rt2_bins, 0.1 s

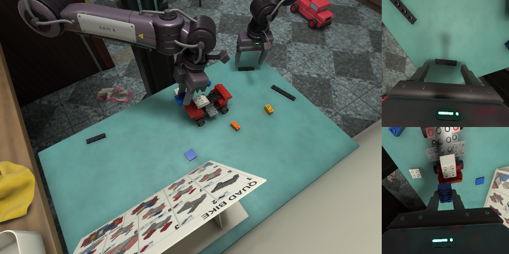R 303 -76 115, -3 -27 -96, 99 -14 1, 31. L 254 244 42, 1 0 -100, -49 -87 0, 80. Base. Camera 651 -261 644, -41 24 -88, 54 84 -2

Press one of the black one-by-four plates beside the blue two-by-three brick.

0 133 148 130 128 128 131 207 128 128 128 128 128 128 69 128 128 128
